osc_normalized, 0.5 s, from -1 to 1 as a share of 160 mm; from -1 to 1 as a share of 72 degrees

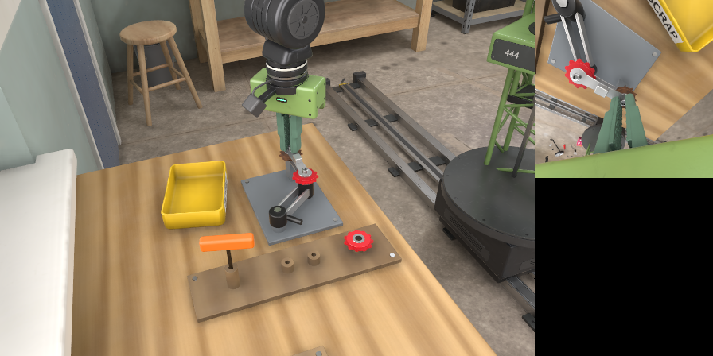R 916 -85 62, -1 0 -100, 40 -92 0, 9. Camera 1354 426 517, -48 -64 -60, -77 64 -7

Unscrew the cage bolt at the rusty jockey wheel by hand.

[0.000, 0.000, 0.001, 0.003, 0.003, 0.621, 1.00]
